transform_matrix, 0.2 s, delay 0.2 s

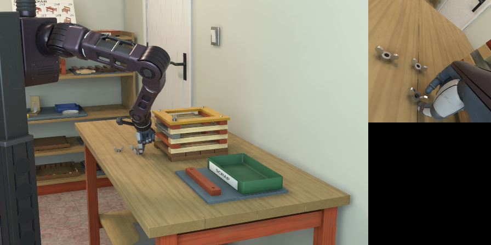R 353 -235 19, 1 4 -100, 88 48 3, 9, tips 12 24 105, 13 55 105, 6 36 61, -8 34 54, -18 33 49. Base. Camera -1029 -1426 544, 79 57 -23, 58 -81 -1
matrix: -0.481 0.877 0.006 0.353 0.876 0.481 0.042 -0.235 0.034 0.025 -0.999 0.019; gripper: 0.009; thumb: 0.012 0.024 0.105; index: 0.013 0.055 0.105; middle: 0.006 0.036 0.061; ring: -0.008 0.034 0.054; little: -0.018 0.033 0.049
base: 0.000 0.000 0.000

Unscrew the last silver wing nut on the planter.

matrix: -0.481 0.877 0.006 0.353 0.876 0.481 0.041 -0.235 0.033 0.026 -0.999 0.026; thumb: 0.012 0.023 0.105; index: 0.013 0.055 0.106; middle: 0.006 0.036 0.062; ring: -0.008 0.034 0.056; little: -0.018 0.033 0.050
